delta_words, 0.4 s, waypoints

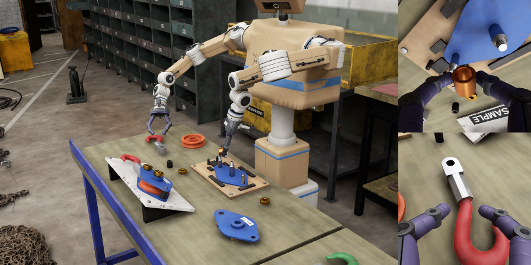R -221 750 1879, -4 59 -81, -100 0 5, 36, tips 0 -26 146, 0 26 147. L 71 704 1541, -27 96 11, -15 7 -99, 24, tips 0 20 146, 0 -20 146. Base. Camera 807, -1 37 93, 100 4 0

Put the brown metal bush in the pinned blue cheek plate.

R near 1 tipaway 0 open 1t500500500i500501501 L right 4 up 19 near 7 tipaway 27 ccw 42 tipright 10 close 15t500483493i500524489 B500500500
